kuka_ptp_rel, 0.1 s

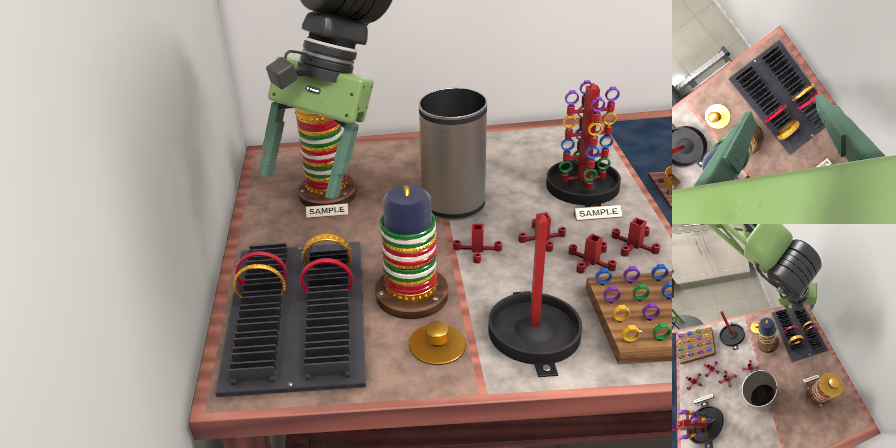R joints 4 46 74 30 62 55, 1021 46 1055, 5 44 -89, 95 25 18, 79. Torso joints 630. Base. Camera 464 584 1515, 56 -60 -57, -77 -63 -10

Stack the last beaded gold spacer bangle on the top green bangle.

PTP_REL {A1 -1.42, A2 0.58, A3 -1.19, A4 -4.67, A5 -0.96, A6 1.61}
